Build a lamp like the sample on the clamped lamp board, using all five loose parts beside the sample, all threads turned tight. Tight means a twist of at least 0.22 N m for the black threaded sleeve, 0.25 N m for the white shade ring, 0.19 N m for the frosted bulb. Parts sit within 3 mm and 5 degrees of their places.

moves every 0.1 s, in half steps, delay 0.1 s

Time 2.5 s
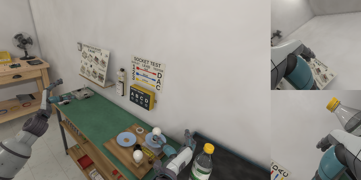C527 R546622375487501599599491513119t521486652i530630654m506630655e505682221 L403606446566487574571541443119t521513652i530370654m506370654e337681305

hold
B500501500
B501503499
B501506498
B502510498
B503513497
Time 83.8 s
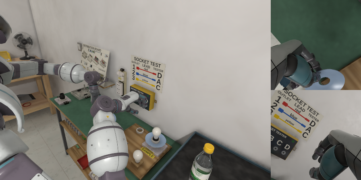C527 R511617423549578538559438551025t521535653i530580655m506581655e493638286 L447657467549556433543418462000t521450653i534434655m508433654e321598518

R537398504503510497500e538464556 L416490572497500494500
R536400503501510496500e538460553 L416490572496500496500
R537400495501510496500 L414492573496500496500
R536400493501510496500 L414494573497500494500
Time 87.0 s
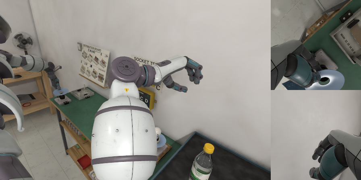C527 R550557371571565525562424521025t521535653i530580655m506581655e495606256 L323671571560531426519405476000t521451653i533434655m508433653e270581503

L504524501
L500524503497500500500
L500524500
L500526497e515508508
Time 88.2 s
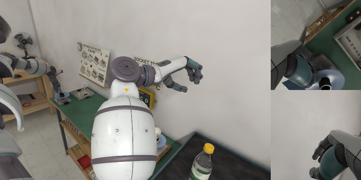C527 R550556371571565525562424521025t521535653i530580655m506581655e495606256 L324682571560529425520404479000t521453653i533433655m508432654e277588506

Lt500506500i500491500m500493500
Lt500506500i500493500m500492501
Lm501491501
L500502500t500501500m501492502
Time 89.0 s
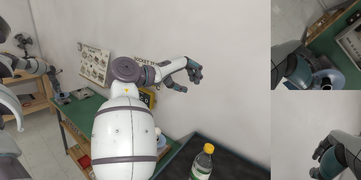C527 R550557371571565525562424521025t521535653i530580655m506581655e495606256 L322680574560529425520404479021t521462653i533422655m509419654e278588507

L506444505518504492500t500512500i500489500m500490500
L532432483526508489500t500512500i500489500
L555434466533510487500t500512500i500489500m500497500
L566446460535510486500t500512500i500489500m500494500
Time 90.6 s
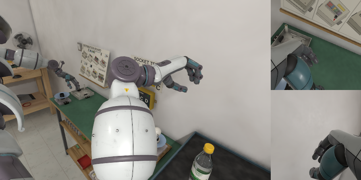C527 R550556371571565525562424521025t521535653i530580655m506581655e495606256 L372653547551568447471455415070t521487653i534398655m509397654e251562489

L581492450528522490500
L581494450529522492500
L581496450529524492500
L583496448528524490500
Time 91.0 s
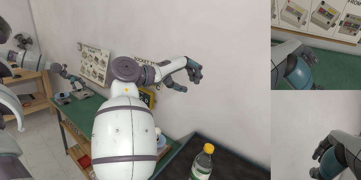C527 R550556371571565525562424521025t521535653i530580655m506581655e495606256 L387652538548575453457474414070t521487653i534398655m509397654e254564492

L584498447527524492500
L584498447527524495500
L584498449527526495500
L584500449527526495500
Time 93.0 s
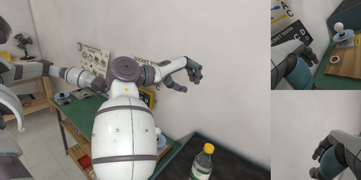C527 R550557371571565525562424521025t521535653i530580655m506581655e495607256 L481661482526596496404526506070t521487653i534398655m509397654e336601518

L588538445516528504500
L585546445514526505500
L581552450513524504500
L576554455511522502500e598508467
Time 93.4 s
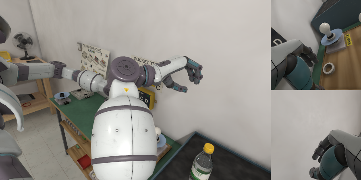C527 R550557371571565525562424521025t521535653i530580655m506581655e495606256 L503670469522598503407520532070t521487653i534398655m509397654e361601514

L556554465507516501500e575510471
L537544477504510501500
L518526489503506500500
L506510497
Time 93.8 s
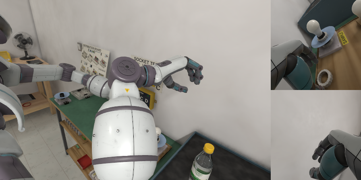C527 R551557371571565525562424521025t521535653i530580655m506581655e495606256 L515680462520598506412516544070t521487653i534398655m509397654e378603507

hold
hold
L500504500497498506500t500497500i500501500m500501500
L501510501495500514500t500496500i500504500m500504500
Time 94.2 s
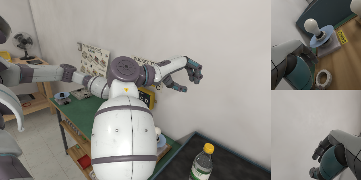C527 R550556371571565525562424521025t521535653i530580655m506581655e495606256 L516683461521598507413515546070t521487653i534398655m509397654e379604507

L503514503494500522500t501494500i500502500m500502500
L503518503493500526500t500499500
L503524500494500522500t500499500i500501500m500501500
L503526500495500514500t500493500i500504500m500504500
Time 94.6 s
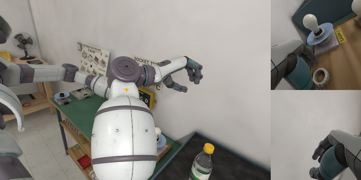C527 R550556371571565525562424521025t521535653i530580655m506581655e495606256 L516686461507600502411505545063t521482653i534400655m509399654e385603504

L500518500t500500501i500501500m500501500
Lt500501500m500501500
Li500499500
Lt500498500i500502500m500502500
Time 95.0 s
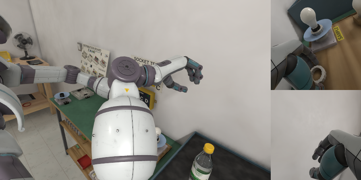C527 R550557371571565525562424521025t521535653i530580655m506581655e495606256 L516689461500600500411500545058t521480653i534402655m509402654e388605502

Lt500496500i500505500m500505500
Lt500495500i500502500m500502500
Lt500499500i500501500
Li500501500m500501500
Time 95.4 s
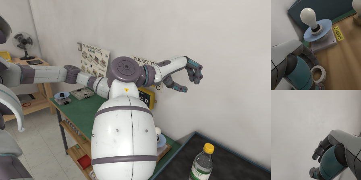C527 R550556371571565525562424521025t521535653i530580655m506581655e495606256 L516689461500600500411500545055t521480653i534404655m509404654e388605502

Lt500494499i500505499m500504499
Lt500499500i500501500m500501500
Li500504500m500503500
Lt500497500i500501500m500501500
Lt501489498i500505499m499504499
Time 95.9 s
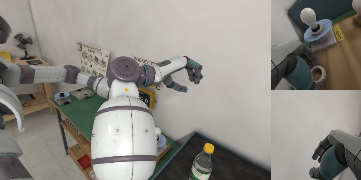C527 R550556371571565525562424521025t521535653i530580655m506581655e495606256 L516689461500600500411500545052t521478653i534406655m509406654e388604502

Lt501482497i499507499m499506498
Lt501482497i499508499m500507498
Li499509499m500508498
Lm500509498
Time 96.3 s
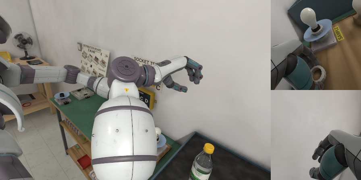C527 R550556371571565525562424521025t521535653i530580655m506581655e495606256 L516689461500600500411500545048t521475653i534407654m509407654e388604502

hold
Lt501483497
hold
L500496500e501490501
L500480500500498500500
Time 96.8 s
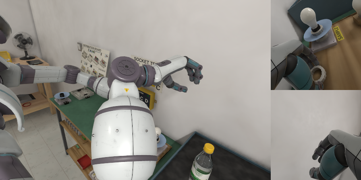C527 R550556371571565525562424521025t521535653i530580655m506581655e495606256 L516689461500600500411500545047t521475653i534408655m509408654e388604502

L499462501501496496500
L487452505504488490500
L475446510505478483500
L461444516505472477500
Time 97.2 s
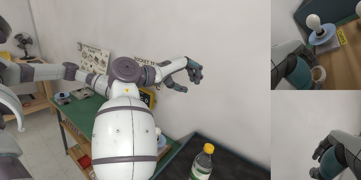C527 R551557371571565525562424521025t521535653i530580655m506581655e495606256 L515681462505600502408504539047t521475653i534408655m509408654e385600505

L449452521506472476500
L440458527506470476500
L438462530503470476500
L432468533503470476500e396548513
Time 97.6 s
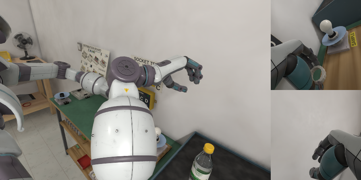C527 R550556371571565525562424521025t521535653i530580655m506581655e495606256 L504670467522597509404520519047t521475653i534408655m509408654e367601512

L429472536503468479500e398548505
L425478537503466479500e401548499
L425478540503466479500
L423484540501466482500
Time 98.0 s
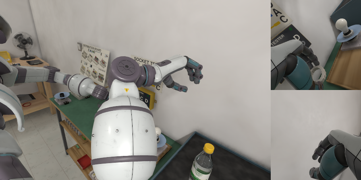C527 R550556371571565525562424521025t521535653i530580655m506581655e495606256 L492664474533593516406534499047t521475653i534408655m509408654e345611514

L421484542501466482500
L419488545501464484500e414522487
L417488546499464486500e420510490
L416488548497462486500e426504489
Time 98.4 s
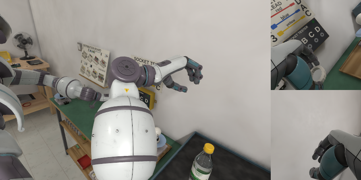C527 R550556371571565525562424521025t521535653i530580655m506581655e495606256 L473659484541587526416547473047t521475653i534408655m509408654e325617512

L413494548495462490500
L413492551494462492500
L415494552493462493500
L415496552493460496500e447482495
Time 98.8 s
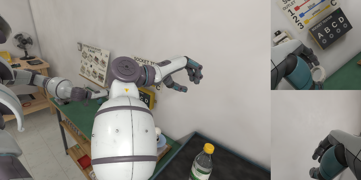C527 R550556371571565525562424521025t521535653i530580655m506581655e495606256 L454657494541585533431552450047t521475653i534408655m509408654e309617509

L415496552491460498500e452476497
L415498552491462495500e453476495
L415500552493462496500e452478494
L413500551493460496500e457478493
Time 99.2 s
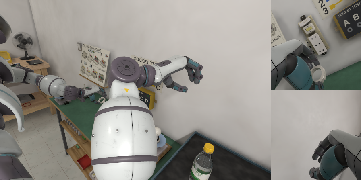C527 R550557371571565525562424521025t521535653i530580655m506581655e495606256 L436655505535586538451551430047t521475653i534408655m509408654e297612508

L413498554493460496500e459474492
L412504552493460496500e460474493
L413504551494460495500e462470495
L412506549494460495500
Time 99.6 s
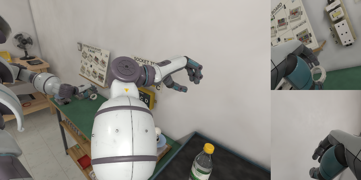C527 R550557371571565525562424521025t521535653i530580655m506581655e495606256 L417654516529586542475549416047t521475653i534408655m509408654e287606506

L412504549494460495500
L410506548493462496500
L410506548491462495500
L410508548490460496500
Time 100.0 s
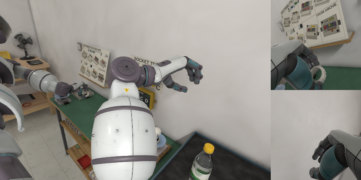C527 R550556371571565525562424521025t521535653i530580655m506581655e495606256 L398655526522587545502545411047t521475653i534408655m509408654e278598505

L412508549489460498500
L413508548486462498500
L413510545484462499500
L414510544482464499500
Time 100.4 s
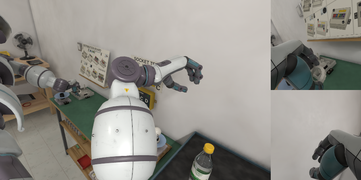C527 R550556371571565525562424521025t521535653i530580655m506581655e495606256 L380656536514590542529537411047t521475653i534408655m509408654e271588502

L418510542482464499500
L421510542480464498500
L423510540479466500500
L423510540477466501500
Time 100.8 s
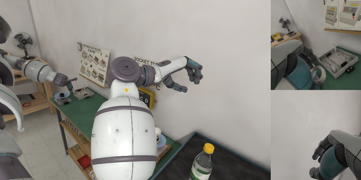C527 R550556371571565525562424521025t521535653i530580655m506581655e495606256 L362658544507595532552524418047t521475653i534408655m509408654e265578500

L425512540477468501500
L428514540477468498500
L431516540477468498500
L435518538477470501500
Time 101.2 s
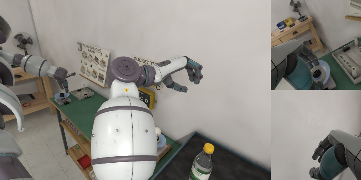C527 R550556371571565525562424521025t521535653i530580655m506581655e495606256 L346662552502599517571510430047t521475653i534408655m509408654e261569498

L441520535477472501500
L453520528480478501500
L467516521486484501500
L482508511
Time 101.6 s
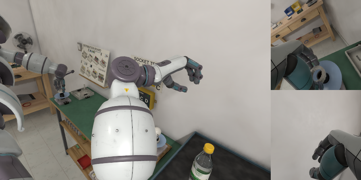C527 R550556371571565525562424521025t521535653i530580655m506581655e495606256 L335665558501600503582501443047t521475653i534408655m509408654e261567497

L494500503499498501500
hold
L500500500i498509498m500508498
hold
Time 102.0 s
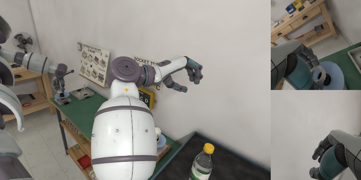C527 R550556371571565525562424521025t521535653i530580655m506581655e495606256 L333666559500600500584500446047t521475653i534408655m509408654e261567497

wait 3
L500500500
hold
hold
L504516504500498503500
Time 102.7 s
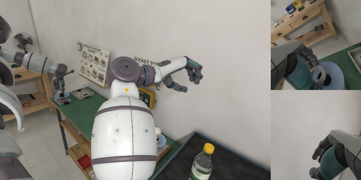C527 R550556371571565525562424521025t521535653i530580655m506581655e495606256 L333666559500600500584500446047t521475653i533408654m509408654e261567497

L507530504
L507534504500500503500
L503524503
L500520500
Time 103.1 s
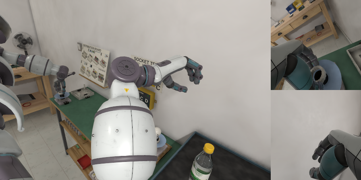C527 R550557371571565525562424521025t521535653i530580655m506581655e495606256 L334671560499600500584501446047t521475653i533408654m509408654e263572499

L499520499
L499526499
L499532499m501506500
L499532499i500508500m500507500
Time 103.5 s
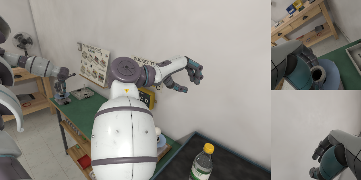C527 R550557370571565525562424521025t521535653i530580655m506581655e495606256 L334673560498600501584502446047t521476653i533408654m509409653e264574499

hold
hold
Lt504484497i499509498m500509496
L500500500500508500500
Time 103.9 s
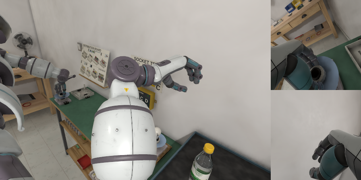C527 R550556371571565525562424521025t521535653i530580655m506581655e495606256 L333677560499600500584501446047t520475653i534408655m509407655e264575499

L501500501500546500500
L501498501501588501500e463428472
L503498500501608501500
L501498499501612499500
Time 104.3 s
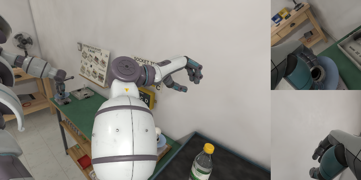C527 R550556371571565525562424521025t521535653i530580655m506581655e495606256 L333678560498600500562501422047t520475653i534408654m508408654e260567497

L503498500501610499500
L503498500501606499500
L503498500501594499500
L503498500501582496500e498462487
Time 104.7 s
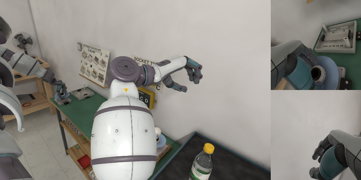C527 R550556371571565525562424521025t521535653i530580655m506581655e495607256 L333678559497600501487500401047t520475653i534409654m508408654e254549489

L503498500501574496500t504483498m500509498
L504498498500562497500
L504498498501550499500
L506498500501542499500
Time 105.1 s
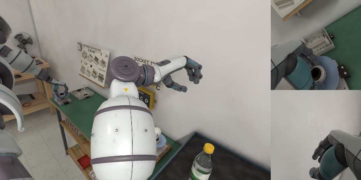C527 R550556371572565525562424521025t521535653i530580655m506581655e495606256 L333678559499600502437500422047t521475653i534408654m508408654e257540489

L506498500500540497500
L506498500500542497500
L506498500500548497500e538490524
L506500500500562497500
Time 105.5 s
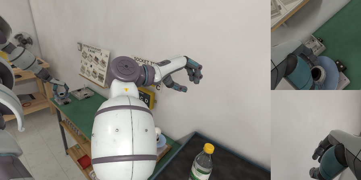C527 R550556371572565525562424521025t521535653i530580655m506581655e495606256 L333678559499600502416501446047t521476653i534409654m508409654e266534494

L504500498500572497500
L504500498499582499500
L506500497499594499500
L504500498499598499500
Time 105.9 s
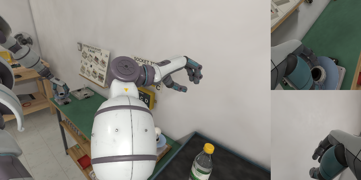C527 R550556371572565525562424521025t521535653i530580655m506581655e495606256 L333678560500600502400501495047t522477653i534410654m508409654e275535500

L501500499499588499500i499506499m501506497
L501500499499578499500
L503500497497574500500
L504500498497574500500e535544527
